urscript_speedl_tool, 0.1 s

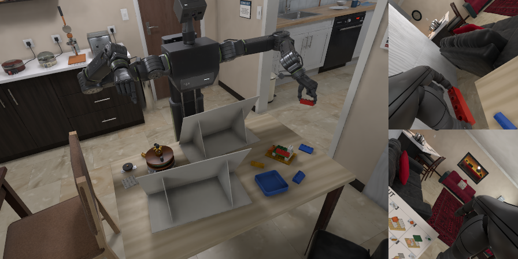R -248 366 736, 13 94 -31, 36 -34 -87, 55, tips 13 -7 104, 13 85 105, 5 36 62, -8 33 55, -18 33 50. L 481 543 950, 13 99 -11, -58 16 80, 39, tips 12 -4 105, 12 -74 105, 5 -37 53, -8 -36 47, -18 -35 42. Base. Camera 817, -5 57 82, 100 8 0

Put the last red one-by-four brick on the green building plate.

speedl(in_tool([0.000, 0.000, 0.000, 0.00, 0.00, 0.00]), a=5) # right
rq_move(80) # right
set_thumb([0.000, 0.000, 0.000]) # right
set_index([0.000, 0.000, 0.000]) # right
set_middle([0.000, 0.000, 0.000]) # right
set_ring([0.000, 0.000, 0.000]) # right
set_little([0.000, 0.000, 0.000]) # right
speedl(in_tool([0.112, 0.031, 0.192, -0.19, 0.00, -0.27]), a=5) # left
rq_move(178) # left
set_thumb([0.000, 0.000, 0.000]) # left
set_index([0.000, 0.000, 0.000]) # left
set_middle([0.000, 0.000, 0.000]) # left
set_ring([0.000, 0.000, 0.000]) # left
set_little([0.000, 0.000, 0.000]) # left
set_base([0.000, 0.000, 0.00])
